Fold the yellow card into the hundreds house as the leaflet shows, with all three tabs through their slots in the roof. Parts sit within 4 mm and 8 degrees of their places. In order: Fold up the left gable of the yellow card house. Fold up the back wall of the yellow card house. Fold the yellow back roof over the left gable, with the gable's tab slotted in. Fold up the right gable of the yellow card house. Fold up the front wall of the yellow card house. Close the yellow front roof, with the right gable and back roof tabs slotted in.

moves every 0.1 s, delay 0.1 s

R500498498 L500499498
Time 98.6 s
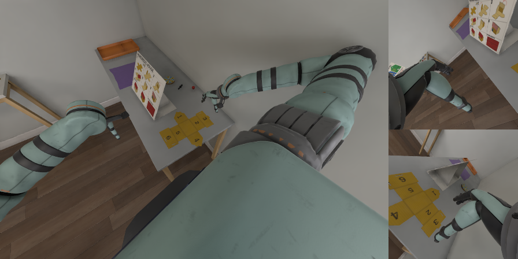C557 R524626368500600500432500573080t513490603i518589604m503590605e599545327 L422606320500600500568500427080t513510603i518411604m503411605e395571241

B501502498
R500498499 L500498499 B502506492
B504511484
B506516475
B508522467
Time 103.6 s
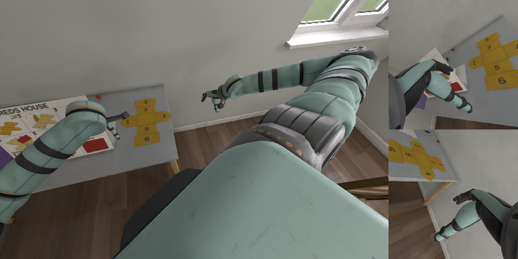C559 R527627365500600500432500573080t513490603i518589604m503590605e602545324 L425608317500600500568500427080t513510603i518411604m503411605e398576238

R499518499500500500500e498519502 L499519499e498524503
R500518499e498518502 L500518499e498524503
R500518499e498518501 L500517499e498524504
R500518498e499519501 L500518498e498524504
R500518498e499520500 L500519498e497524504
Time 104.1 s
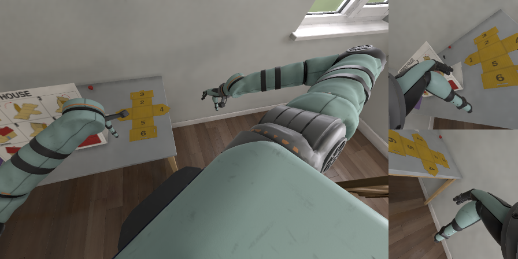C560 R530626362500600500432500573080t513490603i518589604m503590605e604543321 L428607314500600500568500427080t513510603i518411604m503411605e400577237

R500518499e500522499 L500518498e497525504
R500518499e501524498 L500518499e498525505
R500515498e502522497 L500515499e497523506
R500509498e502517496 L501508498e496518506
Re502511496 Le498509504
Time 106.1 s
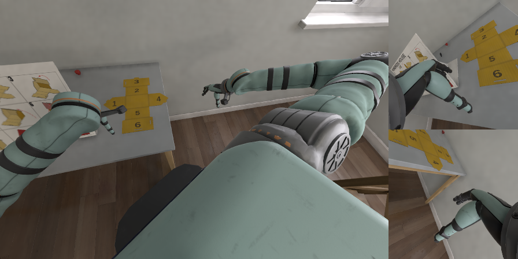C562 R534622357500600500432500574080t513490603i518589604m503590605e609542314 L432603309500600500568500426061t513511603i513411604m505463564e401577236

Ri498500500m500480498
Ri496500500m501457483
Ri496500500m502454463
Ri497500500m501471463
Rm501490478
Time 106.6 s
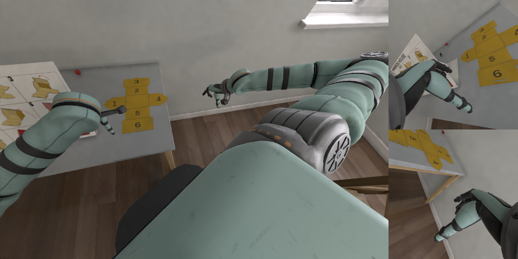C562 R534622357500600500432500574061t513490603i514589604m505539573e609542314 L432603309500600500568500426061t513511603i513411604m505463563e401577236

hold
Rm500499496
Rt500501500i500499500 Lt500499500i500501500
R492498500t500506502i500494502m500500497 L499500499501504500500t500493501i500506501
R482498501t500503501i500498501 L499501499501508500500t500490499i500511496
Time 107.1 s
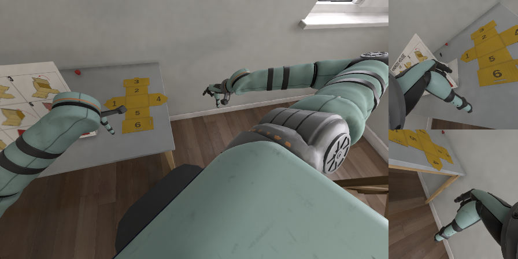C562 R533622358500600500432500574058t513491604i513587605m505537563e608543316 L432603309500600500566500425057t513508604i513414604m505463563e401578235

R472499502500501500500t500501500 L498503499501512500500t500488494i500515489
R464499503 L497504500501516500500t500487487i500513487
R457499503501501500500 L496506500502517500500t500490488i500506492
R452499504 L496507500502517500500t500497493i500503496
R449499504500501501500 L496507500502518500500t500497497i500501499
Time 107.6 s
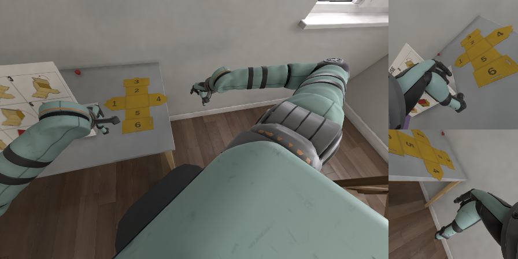C562 R512623360501600500434500575056t513492604i513586605m505537562e598559326 L431607310500600502542502409031t513491592i513432592m505463563e397579228

R449499504 L496508500502518499500t500497499i500502499m500500499
R449500503 L496508500501517499500t500499500i500501500
R449501504501501501500 L495508500501517500500t500499500i499500500
R450502504 L495508500502517500500i500499500
R450503504 L496508500502518499500
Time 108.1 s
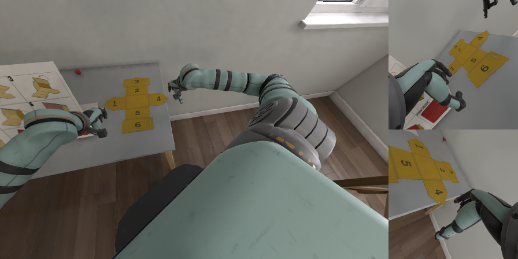C562 R484625363500600500435500576056t513492604i513586605m505537562e574579335 L428612311501600504509504401028t513489591i513433591m505463562e394579221

R451504504501501500500 L496508500501518499500
R451506505 L496507500501517500500
R452509505501501501500 L496507500502517500500
R453512504501502501500 L496508500502517499500
R460515503 L496508500501517500500
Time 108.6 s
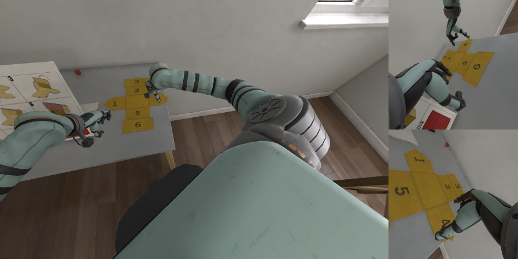C562 R457630366501600500436501577056t513492604i513586605m505537562e546587337 L426617312504600506476507403028t513488591i513432591m505463562e393578218

R469518503 L496508500501518500500
R482517502500501502500 L497507501501518500500
R492515501 L497507501502517500500
R498512501501501501500 L497507501502517500500
R501508500 L496507501501517500500
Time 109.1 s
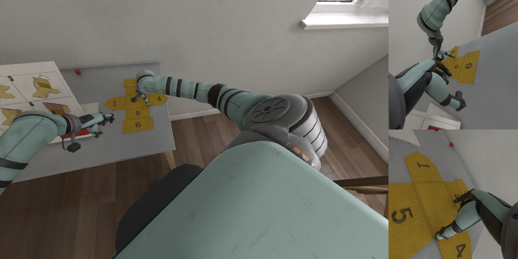C562 R447639367500600500437500578056t513492604i513586605m505537562e535590334 L424622313506600507445509417028t513488591i513432591m505463562e394578220

R502504499 L496507501501518500500
L497506501502518500500
L498503500502515500500
L500501500501511500500
R501500500 L500501499500507500500
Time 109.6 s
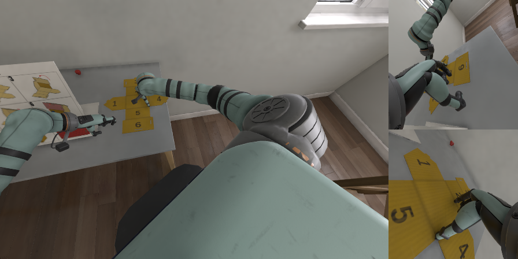C562 R447640367500600501437499578057t513492604i513587605m505537562e535591334 L423625314509599507423511437028t513488591i513432591m505463562e397579225

hold
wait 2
Ri499500500
hold
Rt500501499 L501497499
hold
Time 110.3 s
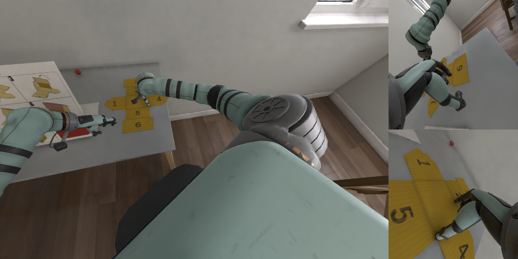C562 R447640367500600501437499578057t513492603i512586605m505537562e535591334 L423625314509599507422511439028t513488591i513432591m505463562e397579226

Rt500502500
Rt500504501
Rt501506502
R502500499 L500499499
R503501497500499500500 L500500499
R504501493500498500500t500504500i500499500 L500502499
R506502488500497500500i501499500 L500505499
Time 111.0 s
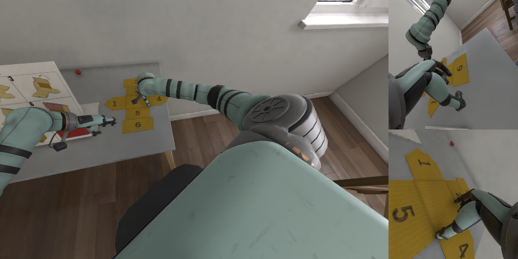C562 R447640366500600500436500577054t513496604i512587604m505537562e536591334 L422626313509599507422511439028t513488591i513432591m505463562e397579226

R507502483500495500500t501500500 L499506499
R510502478500493500500 L499508498
R512502474500492501500t502500501 L499509498500500501500
R512502471500491501500 L499509498
R513503469500491500500t502499500 L499509498
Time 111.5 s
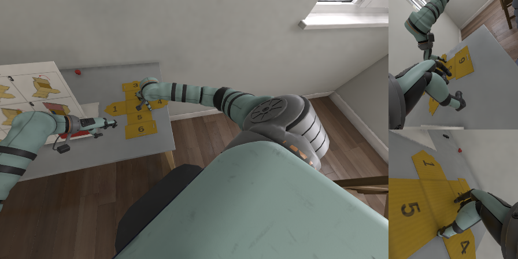C562 R451640356500600500427500569050t512498604i513586604m505537562e544593332 L422631313508599507422510439028t513488591i513432591m505463562e398582226

R513503468500491500500 L498509499
R513503469500491500500t503497499e516502498 L498509499
R512503471500491501500 L498509498
R510503474500492501500 L498508498
R509503479500494500500t504499500 L499506498
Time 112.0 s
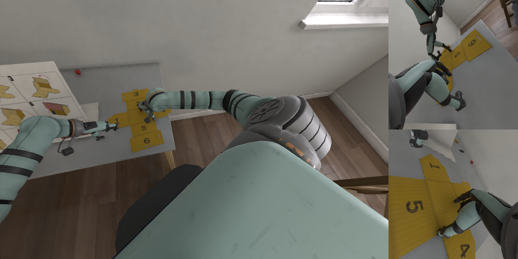C562 R457640340500600500417500555050t513499604i513586604m505537562e551594331 L420637312508599507422510439028t513488591i513432591m505463562e400584226

R507503483500495500500 L500505499
R505502487500497501500 L500504499
R504502492500498501500t504498500 L500502499
R503503496
hold
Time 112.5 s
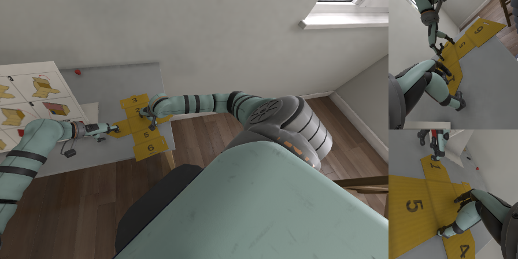C562 R459640334500600500413500549050t514499604i513586604m505537562e553594331 L420639312508599507422510439028t513488591i513432591m505463562e401585226

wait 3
Ri500499500
Ri500498500
R502502497i500497501
R503502496500498501500i500495501
R504502495500496501500i500494502
R504502494501495500500i500493502
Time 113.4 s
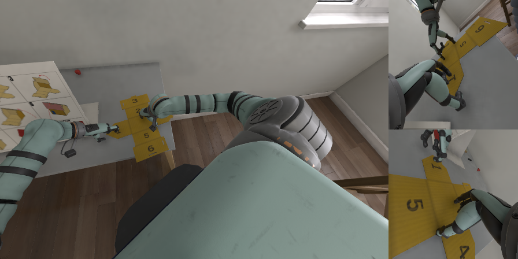C562 R459640332500600500411500546050t516497604i512584605m505537562e554594331 L420639312508599507422510439028t513488591i513432591m505463562e401585226

R504502494500494500500t500499500i500493502
R504503493500494500500i501493501
R505503493500494500500
R505503494500494500500t500500499i502494501
R504503495499495500500i502493501
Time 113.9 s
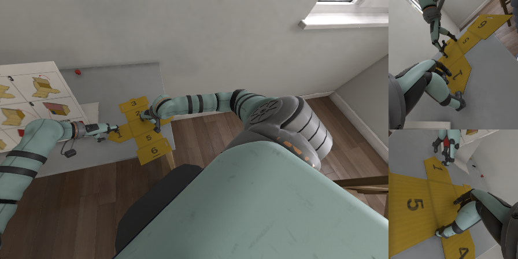C562 R461640330499600501407499536050t515497604i512581605m505537562e556592332 L420639312508599507422510439028t513488591i513432591m505463562e401585226

R503503496499496499500t501499500
Rt503499501i502492502
R502503497t503500500i503492502
Rt501500500i503491502
Rt501500500
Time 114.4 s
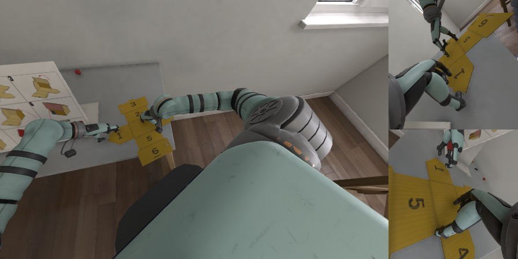C562 R461640329499600500406499533050t517496604i512581606m505537562e557592332 L420639312508599507422510439028t513488591i513432591m505463562e401585226

Ri503491502
hold
hold
Ri503491501
Ri503492501
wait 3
R502503498i504492502
hold
Ri503492501
hold
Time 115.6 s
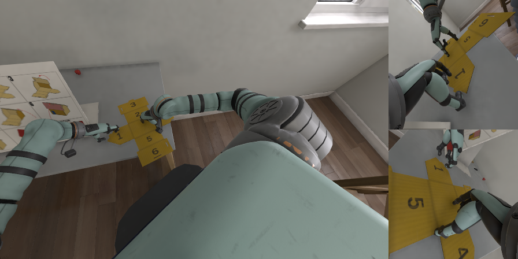C562 R461640329499600500406499533049t518496604i514580606m505537562e557592332 L420639312508599507422510439028t513488591i513432591m505463562e401585226

Rt499500500i502493501
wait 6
Rt499500500
Ri502493501
Ri501493501
hold
hold
Rt499500500 L499502502499502500500
R502502499 L499506505499505500500
L501507505500505500500
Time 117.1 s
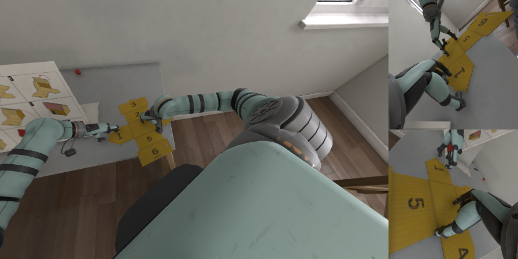C562 R461640329499600500406499533049t516496604i513580606m505537562e557592332 L420641313508600505420510441028t513488591i513432591m505463562e403585229

Rt498499500 L502506502
Rt496497500 L503503501
Rt497496500 L504501501t499501500
L506501502
L506500502
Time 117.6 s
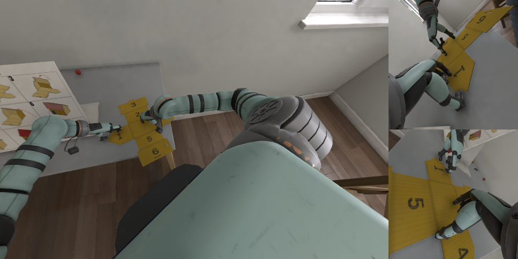C562 R461640329499600500406499533053t513492604i513580606m505537562e557592333 L421643315508600505418510443029t513489591i513432591m505463562e404586231

Ri501493501 L505498502
L503494501501500499500
Ri501493501 L501489500502500497500
Ri501493501 L501485499502500496500
L503482500503500496500t500499499
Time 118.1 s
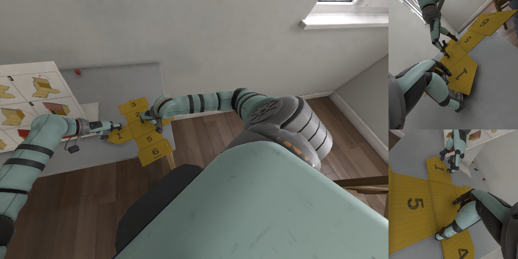C562 R461640329499600500406499533053t513492604i513579606m505537562e557592332 L422639316511599507419513443030t513490591i513432591m505463562e404585230

L504480501504500495500
L507479503504500494500
L509479504504500494500t500499499
L510480505504500494500
L511482506504500494500
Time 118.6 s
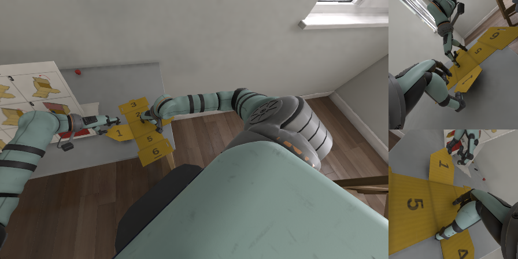C562 R461640329499600500406499533053t513492604i513578606m505537562e557592332 L426628318521597514421526445029t513489590i513432591m505463562e402585229

L513483507505500494500t501499500
L513485507505500494500
L514491505507501498500
L515497504510502503500i500502500
L515500501512502508500i501507500e502507493
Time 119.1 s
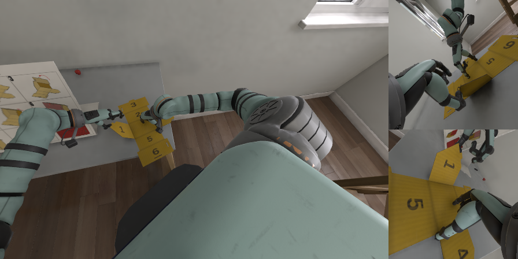C562 R461640329499600500406499533053t513492604i513578606m505537562e557592332 L433622321526593526421536450028t514488590i513432591m505463562e404587228

L514499499512502513500t499500500i501512500
L512499497511501515500i501512500
L511499497509500515500t500496500i500501500
L509499497509499515500t501490499i501502498m500500498
L508500496509499515500t501486497i501506496m501500497
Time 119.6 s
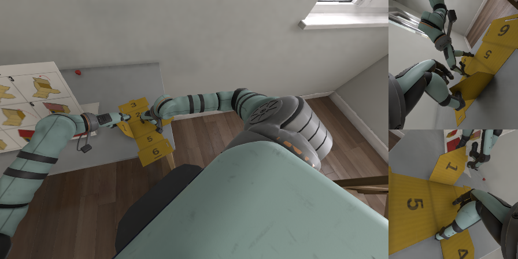C562 R461640329499600500406499533053t513492604i513578606m505537562e557592332 L439623321501590544413522457019t513485590i514442591m505463561e403589223

L507500495509498515500t501487497i501509496
L505500496509498515500t501491498i501507498m500500497
Ri501495501 L504500496509497514500
L503499497509495514500t501495499i500503500m500500497
L501499497507495512500t501494498i501505499
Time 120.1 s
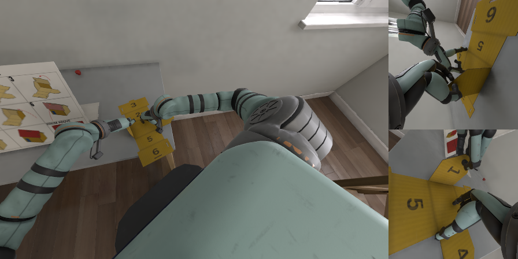C562 R461640329499600500406499533053t513492604i513578606m505537562e557592332 L440623320475577558411505454001t514471588i516452588m505463557e405595218

L500498497506495510500t501494498i501506499m500500498
L500498498504497506500t501494498i501506499m500500498
Lt501494498i501506499m500500498
Ri501496500 Lt501493498i501506499m500500498
Lt501492497i501507498m500499498
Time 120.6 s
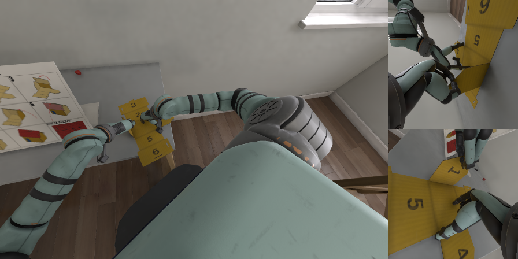C562 R461640329499600500406499533053t513492604i513579606m505537562e557592332 L440622320465571561413500450000t515467588i517456589m505463554e407598216

L499501500i500508497
L499502500t501491496i501508496
L498502499
Ri501494501
L499502500
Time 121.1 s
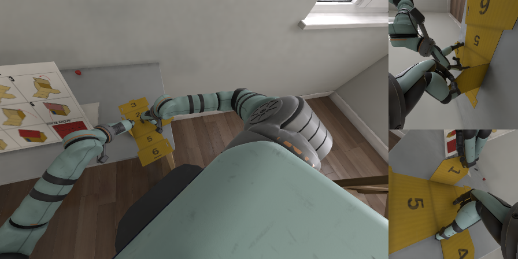C562 R461640329499600500406499533053t513492604i513579606m505537562e556592333 L440622320465571561413500450000t514467589i516456590m505462552e407598216

Ri501493501
hold
Ri501492501
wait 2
R501498501t500499500i501494501 L500502501
R499494505499501498500t500505501i500497501 L501502502
R495490512499503498500t500509497i499497492
R490488520500503498500t500513491i499495485
R484489527500503498500t500512488i500495486
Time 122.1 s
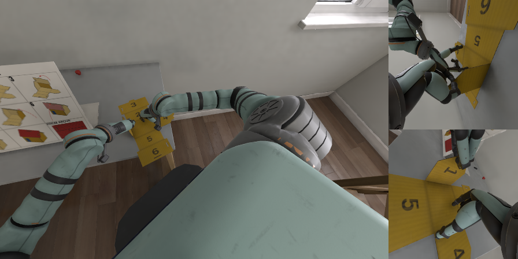C562 R459637333501600499407501536043t513499603i513572603m505537562e553589335 L440622320465571561413500451000t514467589i516456590m505462552e407598216

R479491532499503498500t500509491i500500496
R475493533499503499500t500504498i500499500m500500499
R473495531500503499500t500500498i500499498m500499500
R470498529500503499500t500501499i500500499
R467501526500503499500t500505499i501496500m500500498
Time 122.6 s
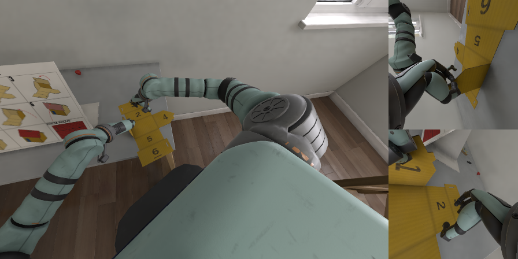C562 R446634350504600498409505541030t513509593i513568593m505536562e538585339 L440622320465571561413500450000t514467589i516456590m505462552e408598216

R466505520500503499500t500501498i500500499m500501500
R466508514501503499500t500501499i500499499
R472510508501503499500t500506498i501493496m500500499
R480511502500502499500t500500499i500501499m500500501
R488510499500502499500t500498499
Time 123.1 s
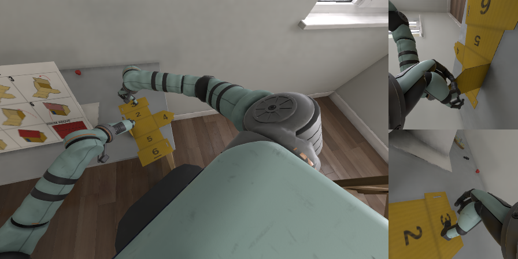C562 R430639359507600496411508545023t513514591i514563590m505537561e518583335 L441622320465571561413500450000t514467589i516456590m505462552e408598216

R495508499501502500500
R499507498
R501507498 Li502509495
R503504496
R504501494
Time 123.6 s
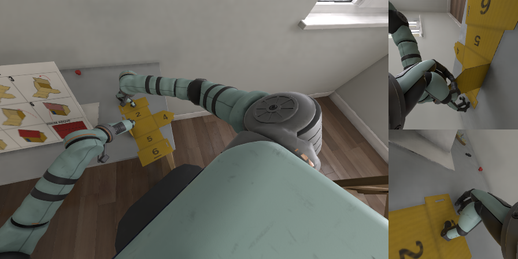C562 R427643359507600496412508547029t513511590i513568591m505537563e516585333 L440622320465571561413500451000t514467589i516456590m505462552e408598216

R504500494
R503500495i500499501
R502497497
R502492497
R502488498
